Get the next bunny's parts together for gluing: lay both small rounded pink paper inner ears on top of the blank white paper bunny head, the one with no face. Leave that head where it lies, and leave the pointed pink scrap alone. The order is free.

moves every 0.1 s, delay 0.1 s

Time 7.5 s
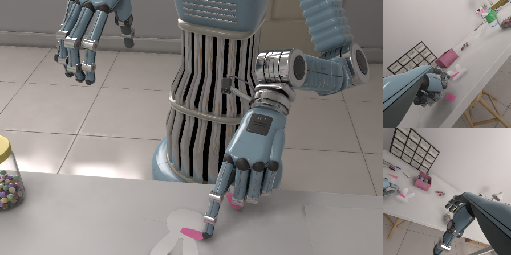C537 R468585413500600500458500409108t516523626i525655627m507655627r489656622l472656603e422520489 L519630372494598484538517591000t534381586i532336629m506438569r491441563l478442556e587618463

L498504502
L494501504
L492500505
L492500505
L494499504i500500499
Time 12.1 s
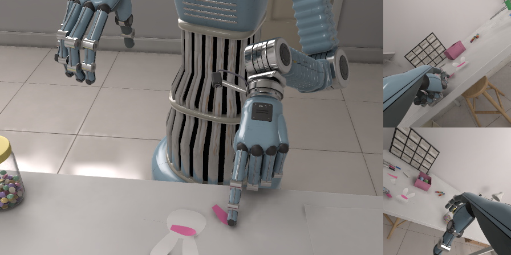C537 R468585413500600500458500409108t516523626i525655627m507655627r489656622l472656603e422520489 L523632381496598482514518597000t534381586i532333627m506438569r491441563l478442556e579627475

L476501496501483499500
L477501497501486499500i500503502
L481501500500489499500
L486501501500493500500e483497494
L491501501501496500500e493496493
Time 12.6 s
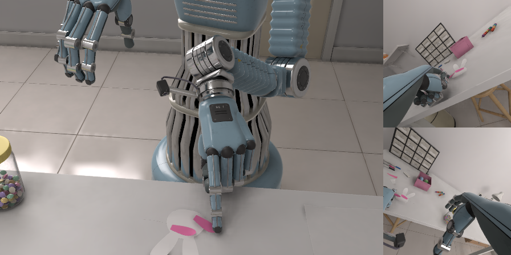C537 R468585413500600500458500409108t516523626i525655627m507655627r489656622l472656603e422520489 L512631380502598482486518597000t534381586i532333627m506438569r491441563l478442556e556628471

L496501501i500503501e498497495
hold
L500501500
hold
L501500500
L501496500
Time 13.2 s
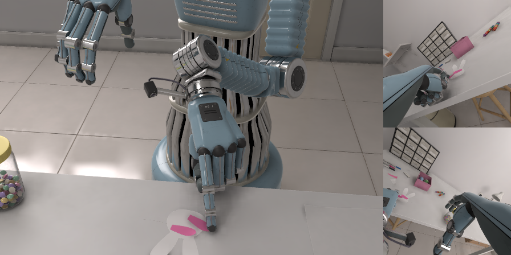C537 R468585413500600500458500409108t516523626i525655627m507655627r489656622l472656603e422520489 L509631380503598482482518597000t534381586i532334627m506438569r491441563l478442556e555626469

L501493500
L505494498i500500501
L508498495i500498499
L507503496
L503505499
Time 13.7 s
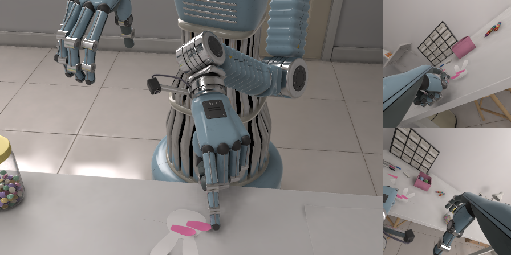C537 R468585413500600500458500409108t516523626i525655627m507655627r489656622l472656603e422520489 L511630379503598483482517597000t534381586i532335628m506438569r491441563l478442556e555626468

L498503502
L494501504
L492500504
L492500504
L495499504
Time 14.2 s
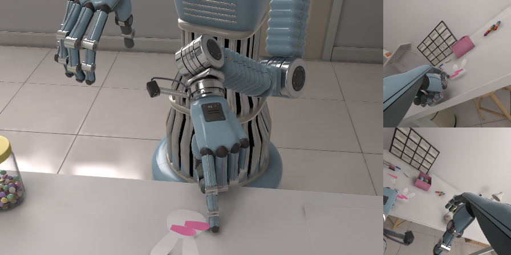C537 R468585413500600500458500409108t516523626i525655627m507655627r489656622l472656603e422520489 L510631380503598483482518597000t534381586i532334627m506438569r491441563l478442556e555626469

L497498502
L497498502
L497499502
L498499501
hold
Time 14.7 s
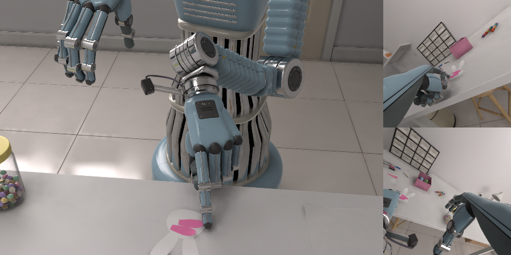C537 R468585413500600500458500409108t516523626i525655627m507655627r489656622l472656603e422520489 L508631381503598483482517597000t534381586i532333627m506438569r491441563l478442556e553626469

hold
L503495500500501500500
L506489499
L513480499500502500500
L520473499500504500500
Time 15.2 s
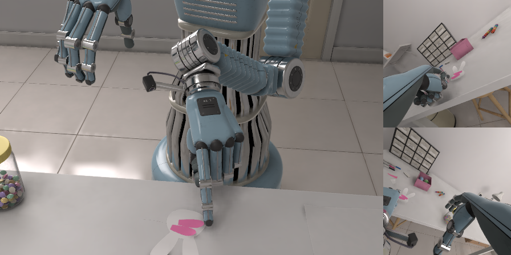C537 R468585413500600500458500409108t516523626i525655627m507655627r489656622l472656603e422520489 L509628381503598483483518597000t534381586i532333627m506438569r491441563l478442556e553626468

L526469500500504500500
L529468501500504500500e520494488
L530469501500505500500
L531472501500504500500
L530479501500503500500
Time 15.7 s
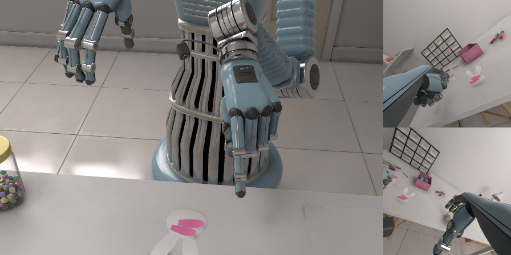C537 R468585413500600500458500409108t516523626i525655627m507655627r489656622l472656603e422520489 L523612381501598482491518598000t534381586i532334627m506438569r491441563l478442556e563624463

L526486501500503500500
L519493501
L512498501500501499500
L505500500
L501500500500500500500
